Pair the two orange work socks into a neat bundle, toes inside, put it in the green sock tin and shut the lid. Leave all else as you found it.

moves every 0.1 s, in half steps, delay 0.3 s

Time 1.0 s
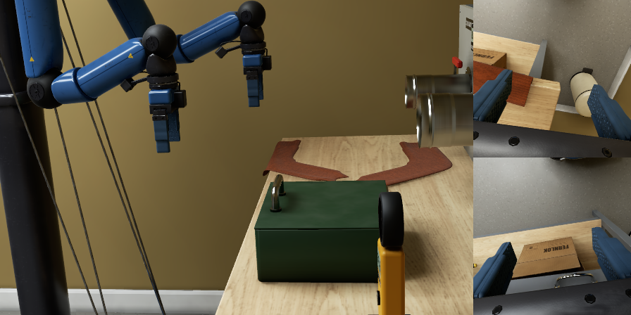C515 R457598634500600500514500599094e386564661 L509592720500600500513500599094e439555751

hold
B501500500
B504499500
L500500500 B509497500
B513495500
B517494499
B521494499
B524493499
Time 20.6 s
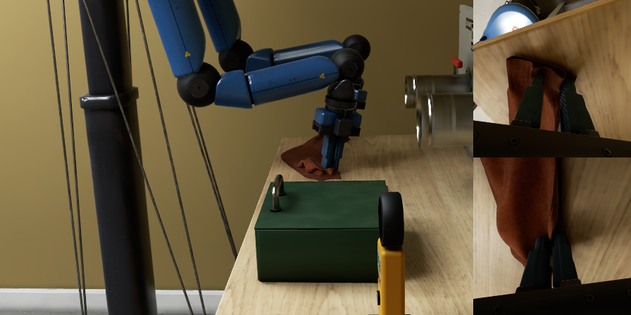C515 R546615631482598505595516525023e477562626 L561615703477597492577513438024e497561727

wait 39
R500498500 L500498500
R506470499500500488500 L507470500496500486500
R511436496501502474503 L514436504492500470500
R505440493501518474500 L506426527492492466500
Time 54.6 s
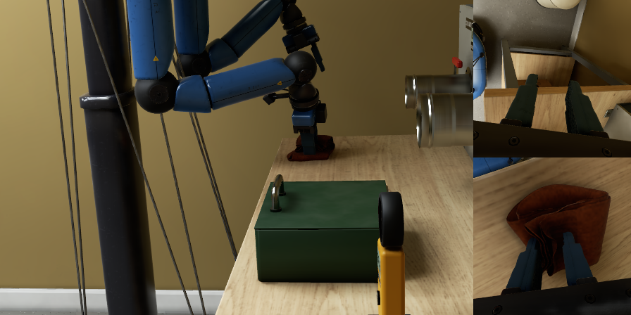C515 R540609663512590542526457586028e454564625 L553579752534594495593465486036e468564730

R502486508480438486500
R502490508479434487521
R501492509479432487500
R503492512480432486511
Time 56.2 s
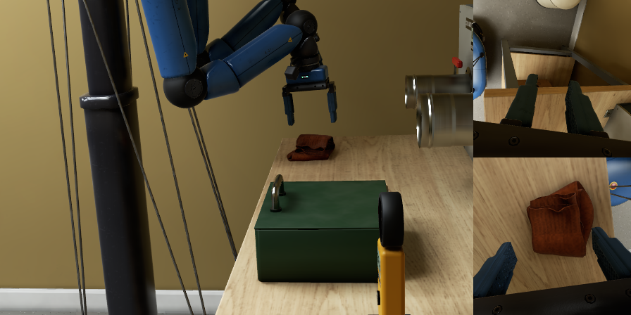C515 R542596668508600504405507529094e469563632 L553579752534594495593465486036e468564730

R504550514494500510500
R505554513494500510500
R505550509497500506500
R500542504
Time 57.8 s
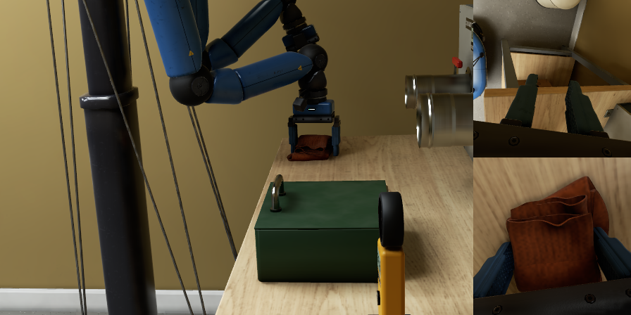C515 R543617671500600500404500528093e472563634 L553579752534594495593465486036e468564730

hold
R502502499500500500497
hold
R502502499499500498497
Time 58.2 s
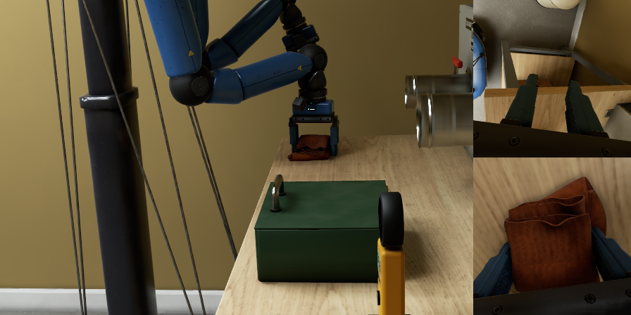C515 R543617671500600500404500529088e472563634 L553579752534594495593465486036e468564730

hold
R500502500499500498497
hold
R502502499502500499497
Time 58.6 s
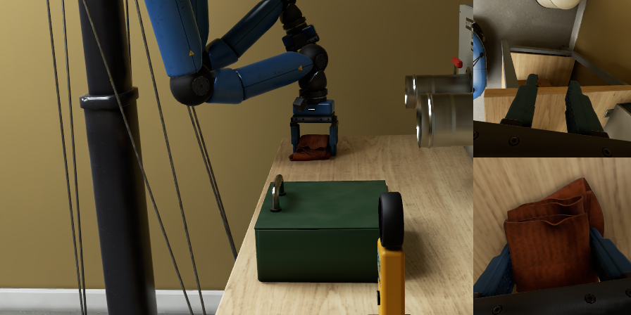C515 R543617671499600500404500529082e473563634 L553579752534594495593465486036e468564730

hold
R500502500499500498497
hold
R502502499499500498497
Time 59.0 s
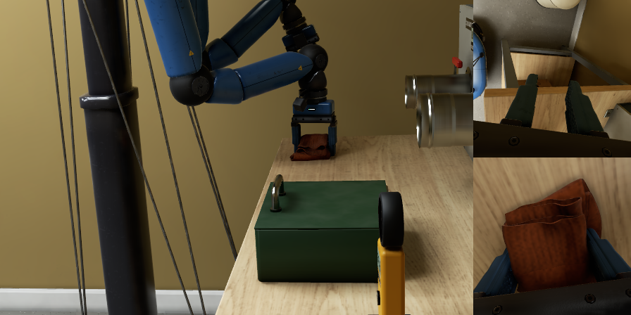C515 R543617671499600500404499529077e473563634 L553579752534594495593465486036e468564730

hold
R502502499499500498497
hold
R499502498500500500497
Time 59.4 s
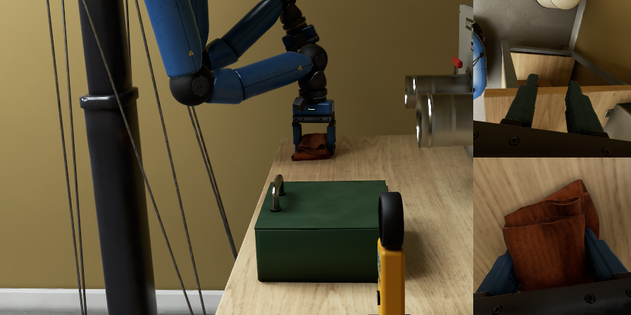C515 R543617671500600500404500529071e473563634 L553579752534594495593465486036e468564730

hold
R502502499499500498497
hold
R500502500500500500497
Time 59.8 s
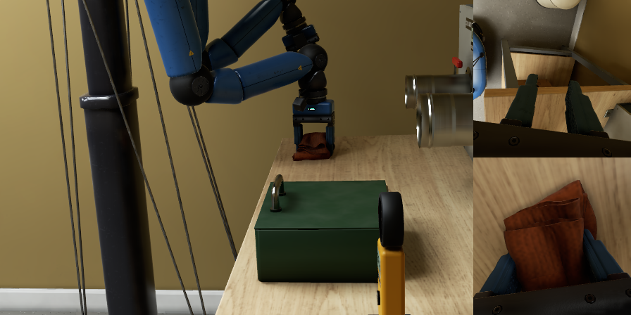C515 R543617671499600500404499529066e473563634 L553579752534594495593465486036e468564730

hold
R501502497499500498497
hold
R500502500500502500497
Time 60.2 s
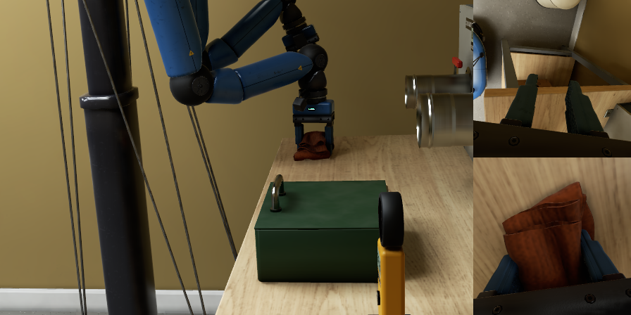C515 R543617671499600500404499528061e473563634 L553579752534594495593465486036e468564730

hold
R502502499499500498497
hold
R500502500500500500497
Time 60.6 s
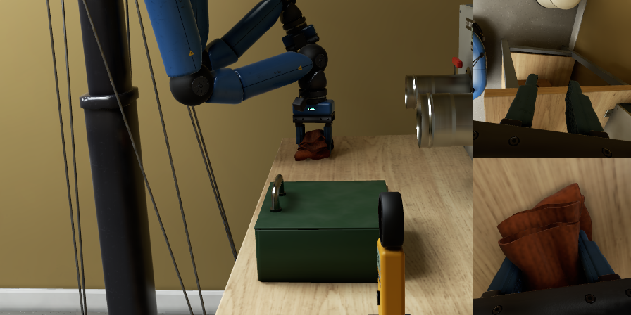C515 R543617671499600500404499529053e473563634 L553579752534594495593465486036e468564730

hold
R502502499501500497497
hold
R499502498500500500500
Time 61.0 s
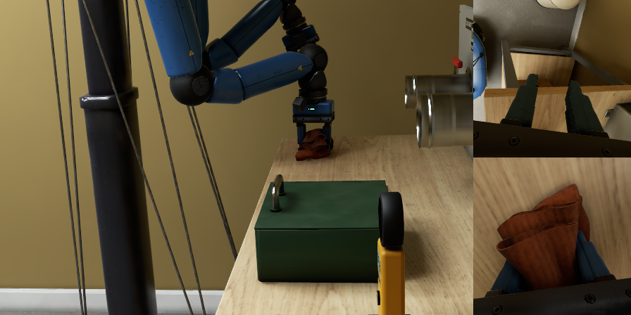C515 R543617671499600500404500529047e473563634 L553579752534594495593465486036e468564730

R499502498500500500497
hold
R502502499500500500497
hold
